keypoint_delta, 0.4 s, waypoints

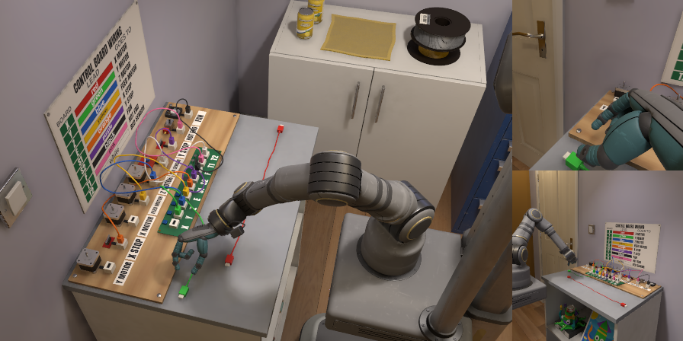R -161 1027 639, -23 74 -64, -97 -16 16, 15, tips 13 20 104, 13 58 105, 6 37 62. Base. Camera 1960, 0 74 68, 100 0 0

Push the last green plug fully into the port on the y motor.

R504548514496468470489478484t499500500i500500500m500500499 B500500500
